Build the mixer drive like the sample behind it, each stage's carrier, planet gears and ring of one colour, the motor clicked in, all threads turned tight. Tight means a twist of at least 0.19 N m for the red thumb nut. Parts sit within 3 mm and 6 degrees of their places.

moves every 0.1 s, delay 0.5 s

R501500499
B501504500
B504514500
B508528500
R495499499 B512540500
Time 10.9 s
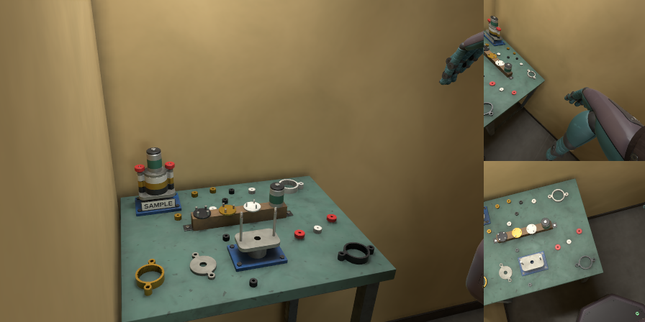C526 R621551452500600500454500589096t515488623i521606624m504606625r487607622l472604602e621459352

B515550501
B516556501
B516558501
B516556500
B515550500
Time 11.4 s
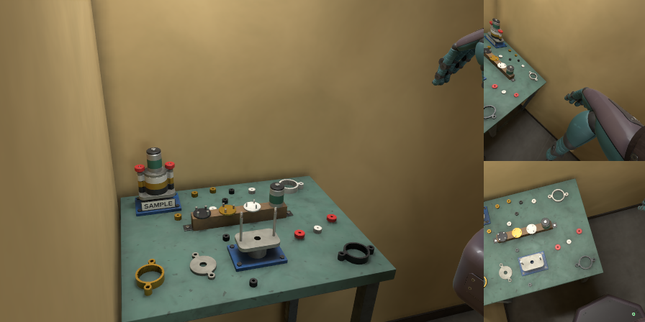C526 R610551450500600500454500589096t515488623i521606624m504606625r487607622l472604602e611459350

B512542500
B509532501
B506519500
hold
hold
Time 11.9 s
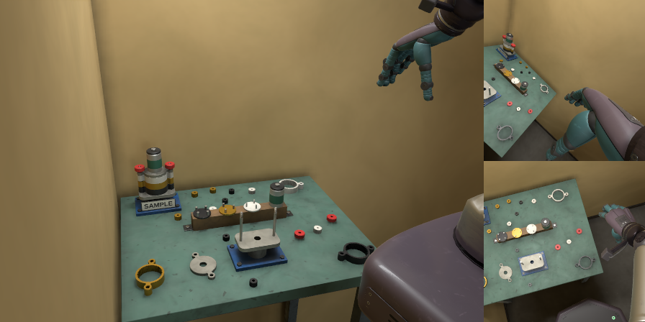C526 R578551443500600500454500589096t515488623i521606624m504606625r487607622l472604602e579459344

hold
hold
hold
hold
hold
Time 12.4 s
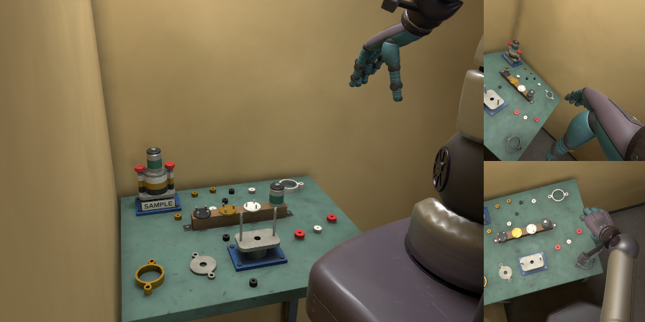C526 R569551442500600500454500589096t515488623i521606624m504606625r487607622l472604602e570459342

hold
hold
R501499499
Re499505497
Re499511494
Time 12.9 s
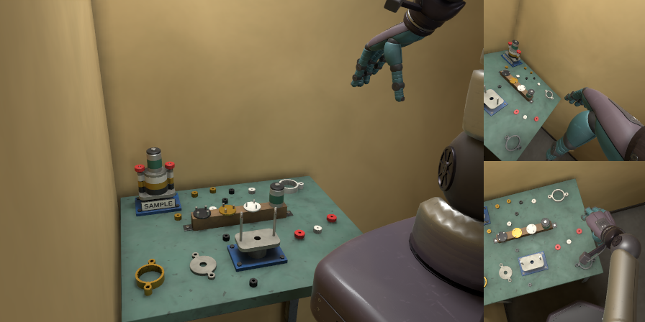C526 R569551442500600500454500589096t515488623i521606624m504606625r487607622l472604602e570459342

R500499500e498517492
Re498520491
Re497522490
R501499499e498522491
Re498520492
R501500499e499516494
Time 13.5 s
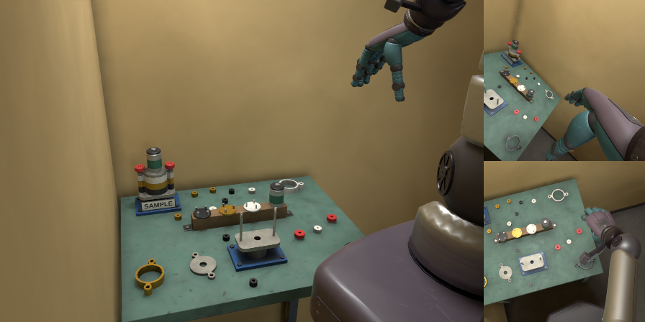C526 R569551442500600500454500589096t515488623i521606624m504606625r487607622l472604602e570462341

Re499510497
hold
hold
hold
hold
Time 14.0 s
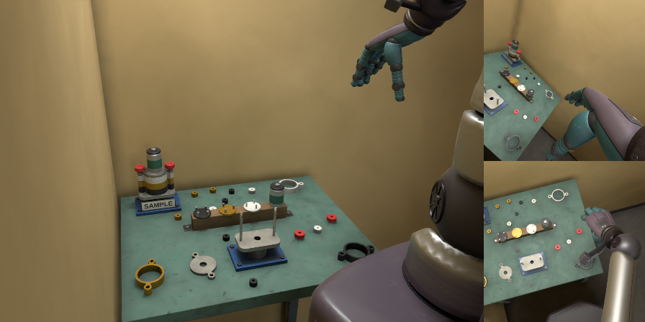C526 R569551442500600500454500589096t515488623i521606624m504606625r487607622l472604602e569470337

R500501499
R500504499e500504500
R500509499e500510500
R500515500e500516500
R501521500e500522500
R501527500e500525501
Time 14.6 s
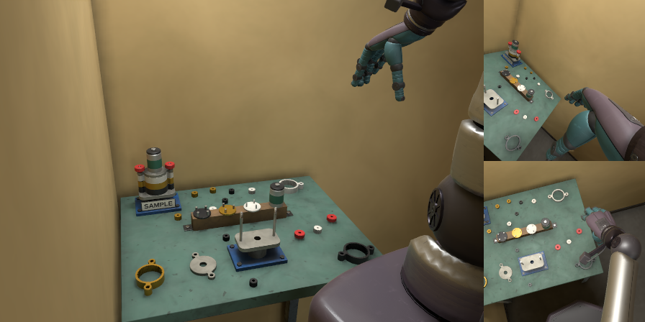C526 R569551442500600500454500589096t515488623i521606624m504606625r487607622l472604602e569471337

R501532499e500527502
R500532499e500527502
R501529499e500527501
R500527499e500527500
R500526499e500527500
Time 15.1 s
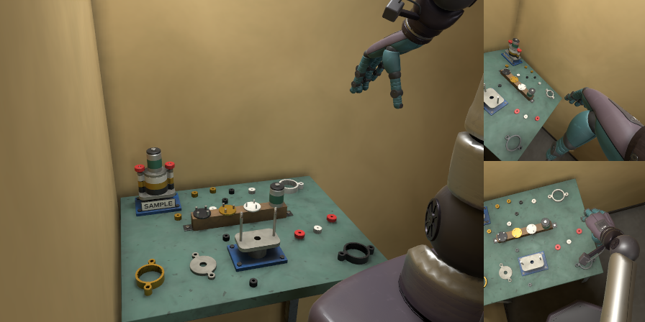C526 R569557442500600500454500589096t515488623i521606624m504606625r487607622l472604602e569478337

R500527500e500527500
R501526500e500527500
R501527500e500527500
R501527499e500527500
R501526499e500527500
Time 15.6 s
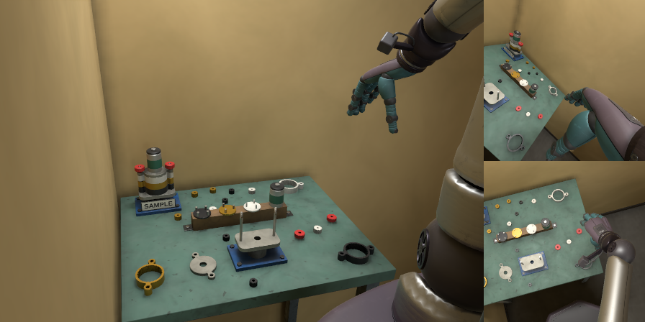C526 R569570442500600500454500589096t515488623i521606624m504606625r487607622l472604602e569489337

R500526499e500527500
R500525499e500527499
R500526500e500527500
R500526500e500527500
R501527500e500527500
